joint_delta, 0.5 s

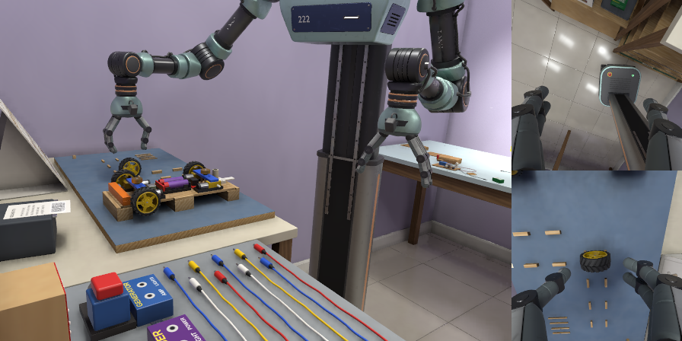R joints 0 43 91 43 -91 21, 419 -474 121, 0 0 -100, 94 -34 0, 73, tips 0 -45 146, 12 44 147, -12 45 147. L joints -28 8 137 8 -108 96, 256 252 148, 0 0 -100, 0 -100 0, 126, tips 0 75 145, 12 -74 147, -12 -74 147. Torso joints 934. Base. Camera 1135 503 379, -78 -56 -27, -59 81 4

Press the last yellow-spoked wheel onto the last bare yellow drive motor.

R491502484503520490499t500500500i500500500m500501500 L500498501497500498500 B500500500
